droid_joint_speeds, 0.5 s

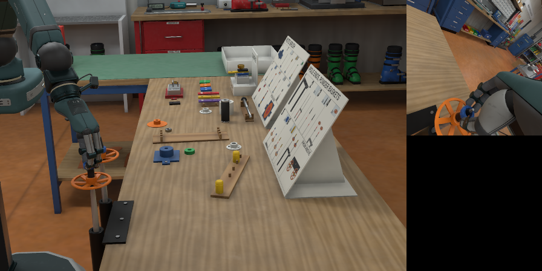R joints 59 41 86 16 0, 419 -565 193, 0 0 -100, 52 -85 0, 19, tips 16 28 124, 24 63 125, 6 62 126. Torso joints 618. Base. Camera 644 -1673 631, 2 94 -33, 100 -3 -2

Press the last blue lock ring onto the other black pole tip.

[0.00, 0.09, 0.00, -0.09, 0.00, 0.95, 0.000, 0.000, 0.000, 0.000, 0.000, 0.000, 0.000, 0.000, 0.000, 0.000, 0.000, 0.000, 0.000]
